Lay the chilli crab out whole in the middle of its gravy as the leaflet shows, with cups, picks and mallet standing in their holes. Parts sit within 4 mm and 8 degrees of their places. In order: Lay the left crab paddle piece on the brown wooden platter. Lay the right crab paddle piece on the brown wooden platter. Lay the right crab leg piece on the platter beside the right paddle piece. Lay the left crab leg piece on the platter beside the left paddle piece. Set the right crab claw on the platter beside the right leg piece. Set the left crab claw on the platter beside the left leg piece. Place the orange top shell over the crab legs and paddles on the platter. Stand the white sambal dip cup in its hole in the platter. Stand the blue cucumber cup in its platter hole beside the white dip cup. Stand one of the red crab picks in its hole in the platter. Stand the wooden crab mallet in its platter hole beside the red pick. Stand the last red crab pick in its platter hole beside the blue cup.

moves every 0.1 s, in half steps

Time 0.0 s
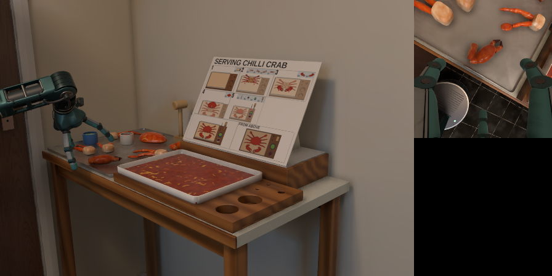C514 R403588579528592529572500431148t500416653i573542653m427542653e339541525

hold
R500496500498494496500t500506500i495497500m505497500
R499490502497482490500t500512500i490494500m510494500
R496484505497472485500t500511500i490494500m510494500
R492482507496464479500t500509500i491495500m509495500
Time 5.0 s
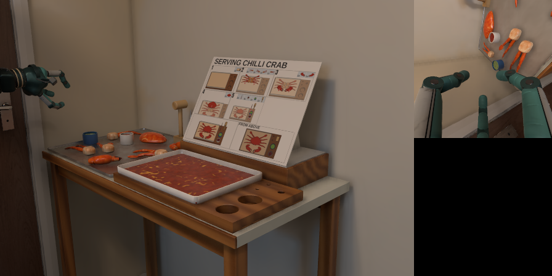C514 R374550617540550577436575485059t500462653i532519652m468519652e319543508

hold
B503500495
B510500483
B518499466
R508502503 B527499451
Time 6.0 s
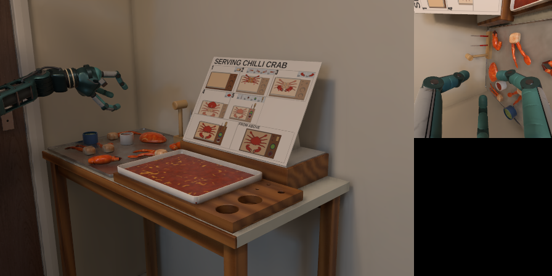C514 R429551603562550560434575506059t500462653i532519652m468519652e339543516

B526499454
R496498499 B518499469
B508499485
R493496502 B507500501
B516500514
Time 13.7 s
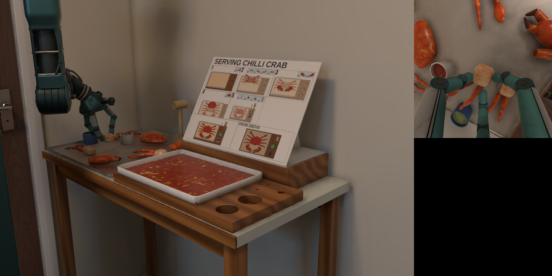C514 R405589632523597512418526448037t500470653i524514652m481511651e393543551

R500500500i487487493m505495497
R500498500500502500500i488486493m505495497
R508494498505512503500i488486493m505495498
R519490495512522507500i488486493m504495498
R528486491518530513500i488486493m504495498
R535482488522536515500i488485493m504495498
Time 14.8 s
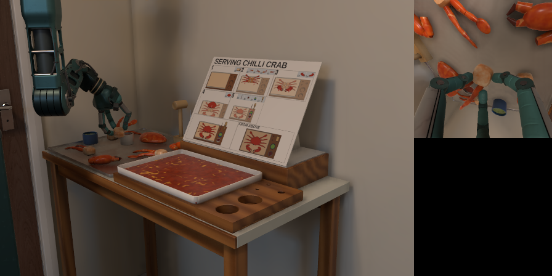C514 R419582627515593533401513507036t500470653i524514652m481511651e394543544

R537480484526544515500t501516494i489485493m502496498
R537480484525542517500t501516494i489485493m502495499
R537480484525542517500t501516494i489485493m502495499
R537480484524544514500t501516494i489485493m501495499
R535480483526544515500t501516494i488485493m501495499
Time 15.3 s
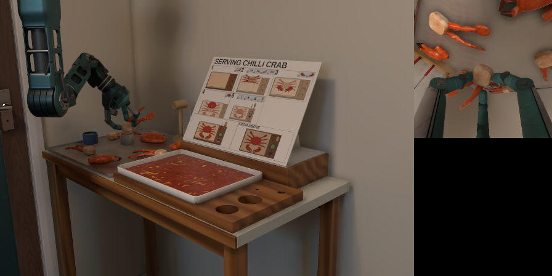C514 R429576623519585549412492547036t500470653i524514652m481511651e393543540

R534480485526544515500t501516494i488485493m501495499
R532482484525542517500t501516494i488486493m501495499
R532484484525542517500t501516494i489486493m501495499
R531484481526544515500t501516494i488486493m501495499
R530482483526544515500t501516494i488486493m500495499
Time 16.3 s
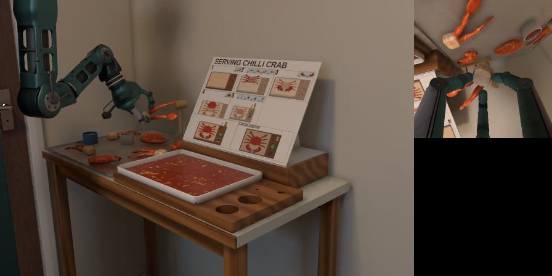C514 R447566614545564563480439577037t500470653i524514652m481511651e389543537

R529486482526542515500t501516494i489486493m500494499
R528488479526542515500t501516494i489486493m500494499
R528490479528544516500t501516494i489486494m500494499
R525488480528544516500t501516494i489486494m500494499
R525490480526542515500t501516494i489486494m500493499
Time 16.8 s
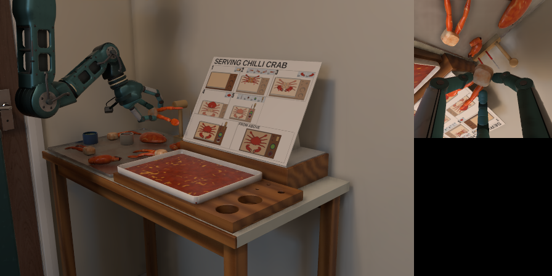C514 R455563608560556557516422561037t500470653i524514652m481511651e387542537

R525492480526542515500t501516494i489486494m500493499
R524492479528544516500t501516494i489486494m500493499
R522492478527544518500t501516494i489486494m500493499
R522494478525542517500t501516494i489486494m500493499
R522496478526542515500t501516494i489486494m500493499
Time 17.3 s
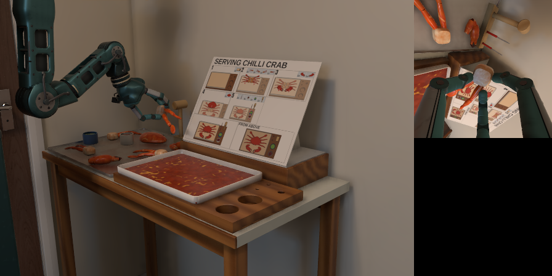C514 R462561601574554541549416522036t500470653i524514652m481511651e386543539

R520498477526542515500t501516494i489486493m500493498
R519500474527544518500t501516494i489486493m500493498
R519500474527544518500t501516494i489486494m500493499
R518500476526542515500t501516494i489486494m500493499
R517502475526542515500t501516494i489486494m500493499
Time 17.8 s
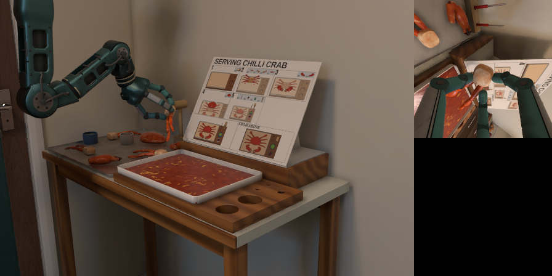C514 R468561594579557523561424477036t500470653i524514652m481511651e386543540

R517504475525544517500t501516494i489486494m500493499
R517504475525544517500t501516494i489486494m500493499
R517504475526542515500t501516494i489486494m500493499
R515506474528542516500t501516494i489486493m500493498
R515508474527542518500t501516494i489486493m500493498
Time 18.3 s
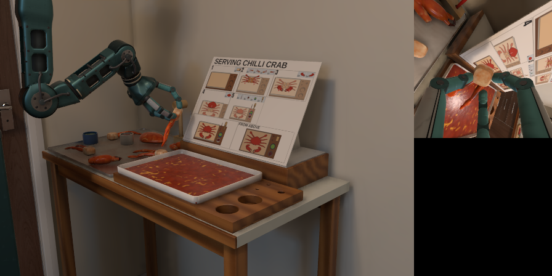C514 R472562587576564508555442440036t500470653i524514652m481511651e386543542

R515508474525544517500t501516494i489486494m500493499
R513508473525544517500t501516494i489486494m500493499
R513510473526542515500t501516494i489486494m500493499
R513512473526542515500t501516494i489486494m500493499
R511514472526542515500t501516494i489486494m500493499
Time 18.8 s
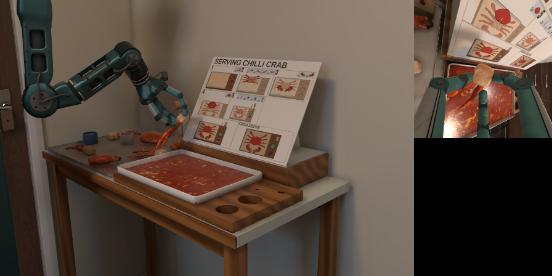C514 R475565579566575496530469410036t500470653i524514652m481511651e386543544

R511514472526544515500t501516494i489486494m500493499
R511514472527544518500t501516494i489486493m500493498
R511514472527542518500t501516494i489486493m500493498
R510516471526542515500t501516494i489486494m500493499
R511518469526542515500t501516494i489486494m500493499
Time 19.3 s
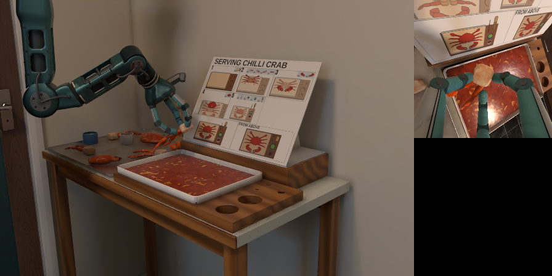C514 R478570571549587493489498401037t500470653i524514652m481511651e387543545

R511518469526542515500t501516494i489486494m500493499
R511518469526544515500t501516494i489486494m500493499
R509520468526544515500t501516494i489486494m500493499
R509520468526542515500t501516494i489486494m500493499
R509520468526542515500t501516494i489486493m500493498
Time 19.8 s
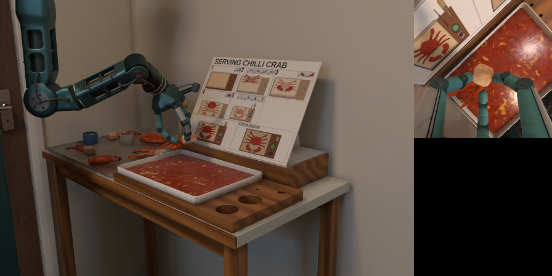C514 R480576562533594500449518416036t500470653i524514652m481511651e388543546

R509520468526542515500t501516494i489486493m500493498
R507518472523538513500t501516494i489486493m500493498
R505516475519532511500t501516494i489486494m500493499
R504518481514524508500t501516494i489486494m500493499
R502518488509514505500t501516494i489486494m500493499
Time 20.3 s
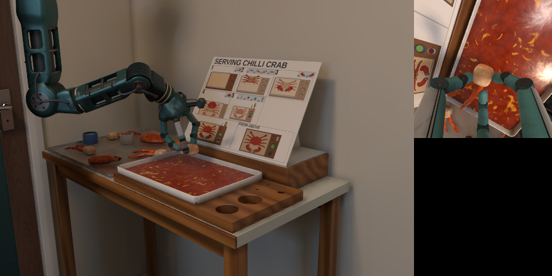C514 R482581555524597510423525441037t500470653i524514652m480511651e390543547

R501510494503508502500t501516494i489486494m500493499
Rt501516494i489486494m500493499
Rt501516494i489486494m500493499
Rt501516494i489486494m500493499
R500502500t501516494i489486494m500493499
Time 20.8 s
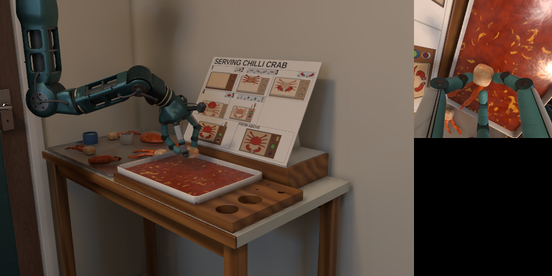C514 R482583554523597511420526446036t500470653i524514652m481511651e390543547

R500514500502500501500t501516494i489486493m500493498
R501526503t501516494i489486493m500493498
R501532503t501516494i489486493m500493498
R500530500t501516494i489486494m500493499
R498524499t501516494i489486494m500493499
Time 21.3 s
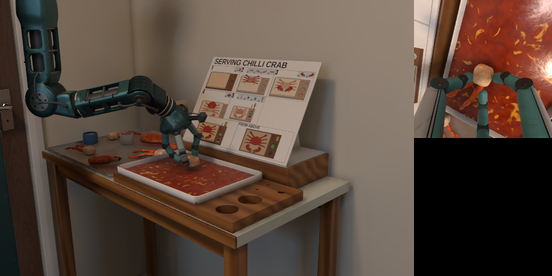C514 R482590554523597512420526446037t500470653i524514652m480511651e389543547

R498518499t501516494i489486494m500493499
Rt501516494i489486494m500493499
R500502500t501516494i489486494m500493499
Rt501516494i489486493m500493499
Rt501516494i489486493m500493499
Rt501512496i491491495m500496499
Rt500504499i497496499m500498500
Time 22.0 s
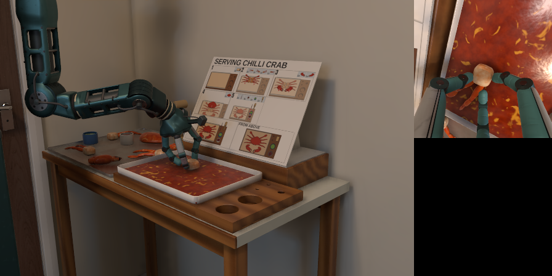C514 R482592555523597512420526446037t500470653i524514652m481511651e389543547

Rt500499500i501500500m499500500
Rt500499500i501501500m499501500
Rt500499500i502501500m498501500
Rt500498499i502501500m497502500
Rt500495499i505503500m493504500
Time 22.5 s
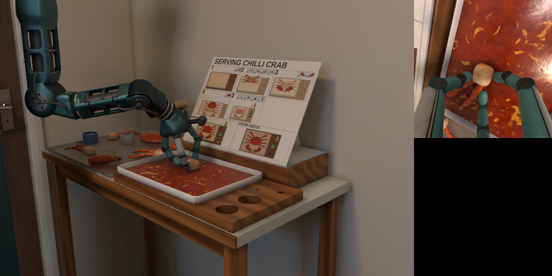C514 R482592555523597512420526446043t500467653i526515652m478513651e389543547

Rm492505501
Rt500499500m493504501
hold
R500498500
R500484500
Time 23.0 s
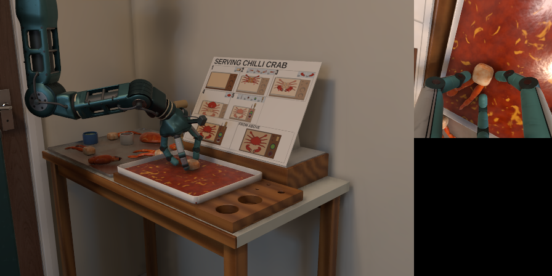C514 R482591555523597512420526446053t500465652i530518652m471517652e389543547

R500468500
R500460500502500501500
R500462500
R500476500
hold
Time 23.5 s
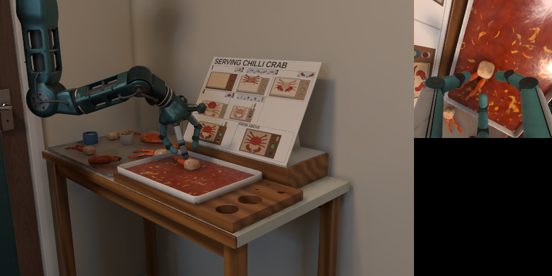C514 R482583555522597513420526446053t500465652i530518652m470517652e390543547

hold
hold
R500486504492490498500t500494500i505503500m494503501
R499474511484480496500
R496476516476474493500
R495484518472468493500t500499500m498501500
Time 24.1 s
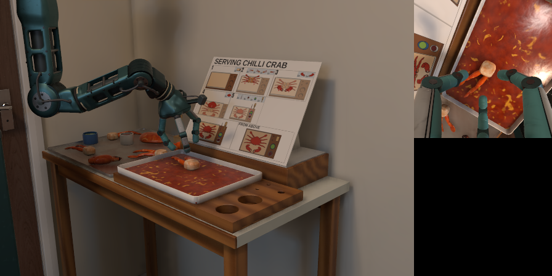C514 R481579556524597505428521434064t500459653i535520652m466520653e391543547

R495490520470462492500
R496490523468458491500
R498490524468458491500
R499490527469458489500
R498490529470458488500
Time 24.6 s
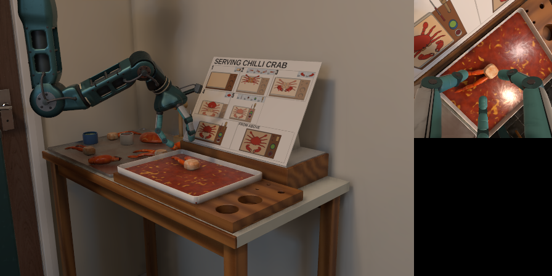C514 R481576561533594488457504410065t500459653i535520652m465520653e392543546

R498490529470458488500
R497490530470458488500
R497488533472456489500
R498488536472456489500
R498488536473456487500
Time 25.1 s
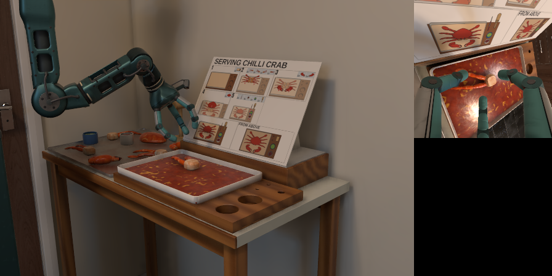C514 R481572571552583479499476403065t500459653i535520652m465520653e392543546

R494488538475456488500
R493488540475456488500
R492488542476456486500
R490488545476456486500
R488488546476456486500
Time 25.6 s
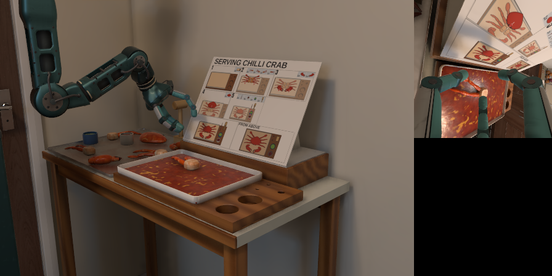C514 R480569582570570486533451419065t500459653i535520652m465520653e392543545

R485488547476454486500
R480490546477454487500
R478490550477454487500
R477490549477454487500
R474490550478454485500
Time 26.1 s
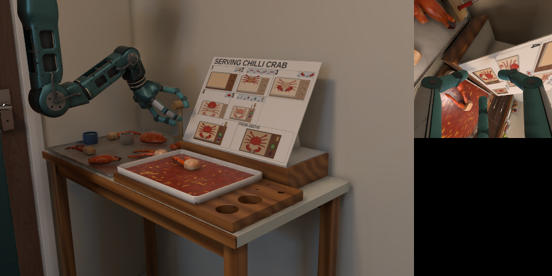C514 R475565597580559505554430453065t500459653i535520652m465520653e392543545

R470492549478454485500
R467494550478454485500
R463494548478454485500
R460496546477454487500
R458498545477454487500
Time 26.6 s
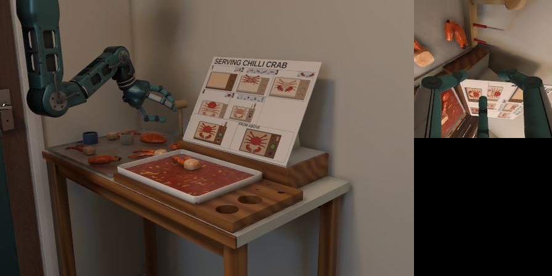C514 R465563611580552529555417495065t500459653i535520652m465520653e392543544

R456498544480454486500
R451500541480454486500
R448502539478452485500
R445504536478452485500
R444504533478454485500
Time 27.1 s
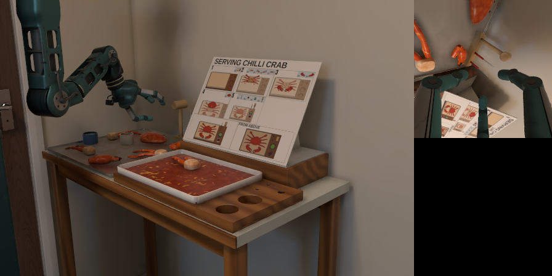C514 R453563622570550551539413531065t500459653i535520652m465520653e392543543

R443506532480454486500
R440508528480452486500
R439510523478452485500
R439510518478454485500
R437512514478454485500
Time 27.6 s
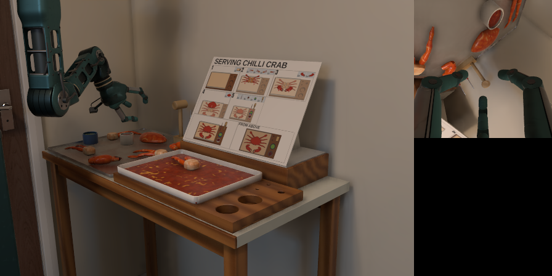C514 R436566631550554568506420559065t500459653i535520652m465520653e393543542

R436514512479454484500
R436514507479454484500
R436516503478454485500
R439518498478454485500
R439518493478454483500
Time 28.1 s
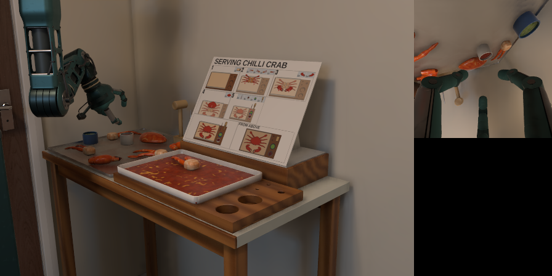C514 R416571633525564572462437568065t500459653i535520652m465520653e394543540

R441520490478454483500
R442522488479454484500
R445526483478456483500
R449528480478456483500
R456530480481460485500
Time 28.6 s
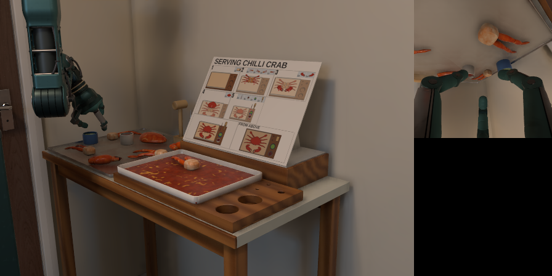C514 R400577629507577564426461555065t500459653i535520652m465520653e395543539

R464532479485468487500
R477536484490478490500
R486538492494488494500
R495526497497494498500
hold
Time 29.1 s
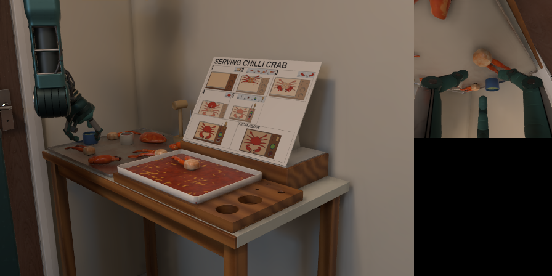C514 R394586625502582557414472543065t500459653i535520652m465520653e397543537

R500500500
hold
R500502500
R502518501
R502534501500502500500
R502538501
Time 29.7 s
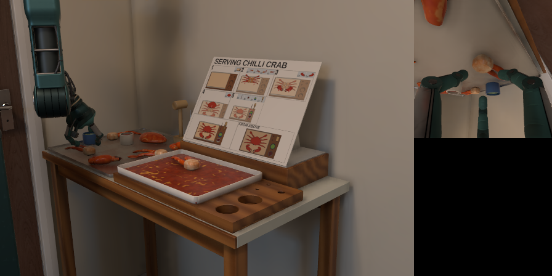C514 R394591625502582557414472543065t500459653i535520652m465520653e397543537

R500536500
R500530500
R501522498
R501510498
hold
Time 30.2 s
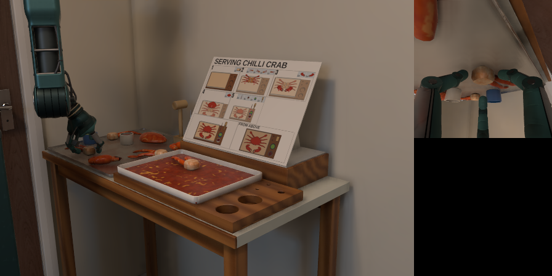C514 R394598625502582557415472544065t500459653i535520652m465520653e397543537

hold
Rt500506500i495497500m505497500
Rt500511500i490494500m510494500
Rt500512500i490494500m511494500
Rt500501500i496498500m503498500
Rt500503498i496497498m503498498
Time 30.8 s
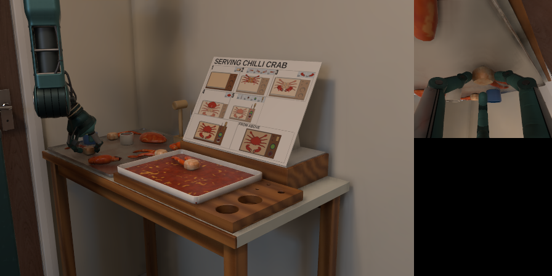C514 R394597625502582557415472544048t500467653i529517653m474515653e397543537

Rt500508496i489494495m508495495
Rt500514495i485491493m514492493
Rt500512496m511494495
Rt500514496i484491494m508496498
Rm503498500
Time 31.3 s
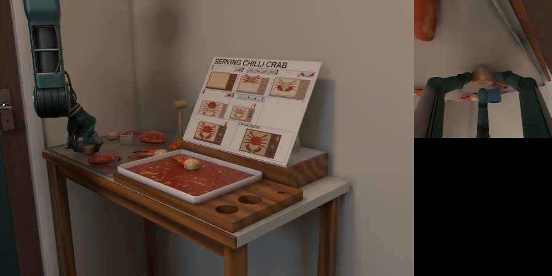C514 R394597625502582557415472544034t500469652i527516652m488507646e397543537

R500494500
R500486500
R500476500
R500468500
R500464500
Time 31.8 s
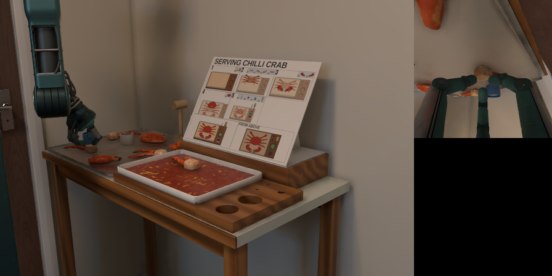C514 R394592625502582557415472544017t500480649i515509647m488507647e397543537

R500468500t500508498i490494497m504498499
R500478500
R499490502t500491505i511506506m489506506
hold
R500500500
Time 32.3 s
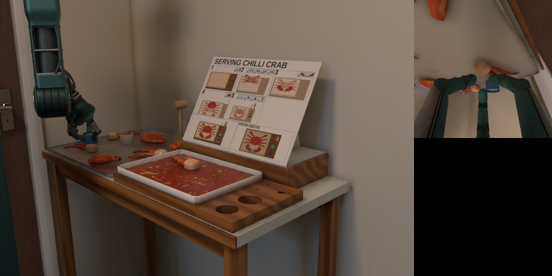C514 R394588625502582557415472544026t500477652i518510651m483510651e397543537

hold
R501494503502508504500t500494500i506504501m493504501
R502486508504520509500t500489500i510506501m490506501
R505482519508530514500m491505500
R509482528512538519500
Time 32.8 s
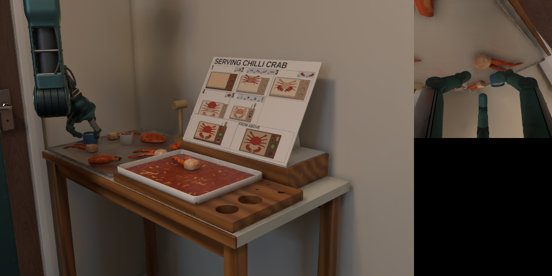C514 R395585628506579560426463556054t500464653i530518653m470517653e396543540

R512486535514542524500
R512488539516542528500
R514490540517540530500
R515492538518538533500
R515494538516538537500
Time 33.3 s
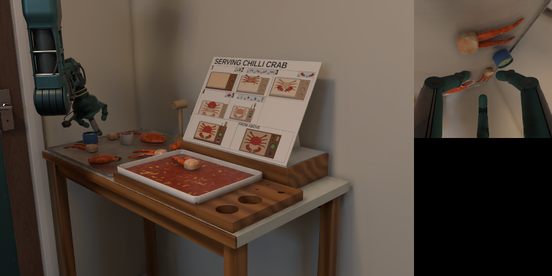C514 R399582639510571570466437570056t500463653i532518653m469518653e394543547

R514494540515536538500
R514494540515534538500
R514496540514534540500
R513496537511532541500
R513496537508532542500
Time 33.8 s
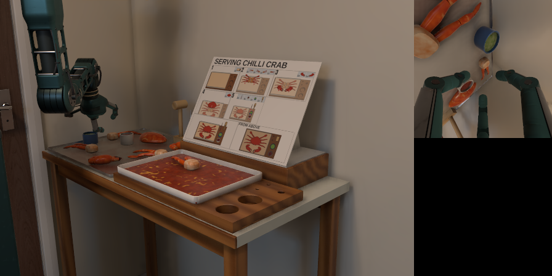C514 R403580650508565575516424564056t500463653i532518653m469518653e394543553

R514498540506534542500
R516498541505536540500
R515498543503538539500
R513500542503540536500
R513500542503542532500
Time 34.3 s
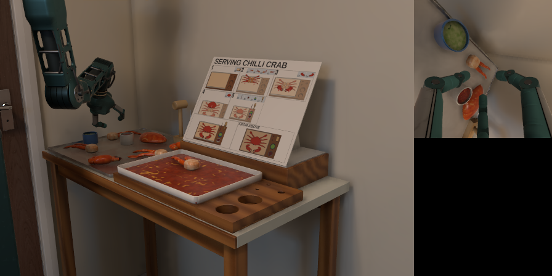C514 R407580662512565575562437545056t500463653i532518653m469518653e397542562

R514500545502544529500
R514500545502548524500
R511502545503550518500
R511504545506552513500
R514506545509552508500
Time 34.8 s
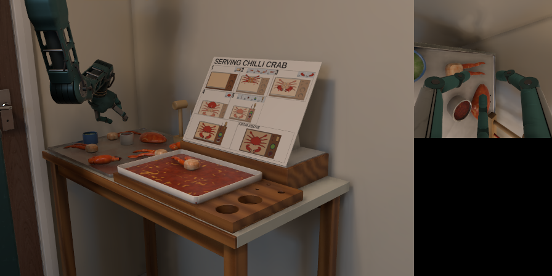C514 R411581674534566567586449506056t500463653i532518653m469518653e398540571

R514508545513552505500
R512510544517550503500
R509514537520544502500
R508516530522538501500
R505520519520528502500
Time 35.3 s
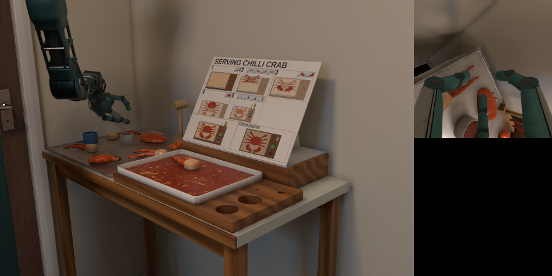C514 R415584685559557558581455462056t500463653i532518653m469518653e395537578

R502524508512516502500
R502520501508508502500
R500508500
hold
hold
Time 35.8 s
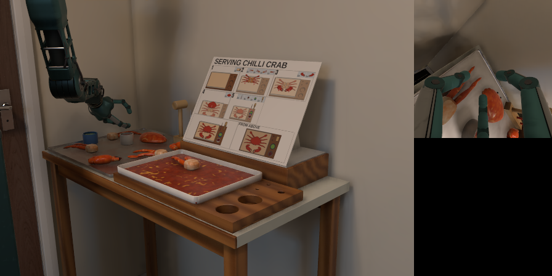C514 R415587685561554557579458455056t500463653i532518653m469518653e394537579

R506478490496502511500t500499500i501501500m499501500
R516458477493504524500
R528456459497504533500
R537462443504502541500
R544470431511500545500
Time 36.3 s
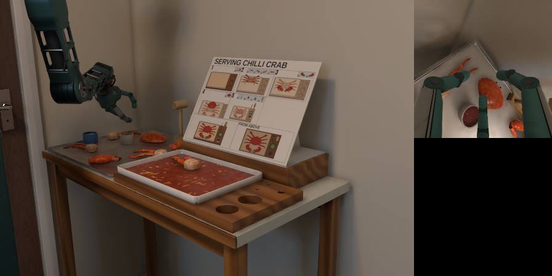C514 R421578675544570556587482454058t500462653i533519653m468519653e398539571

R548476424518500545500
R553484415527502538500
R558488406531508531500
R559494400523516520500
R557498399510522510500
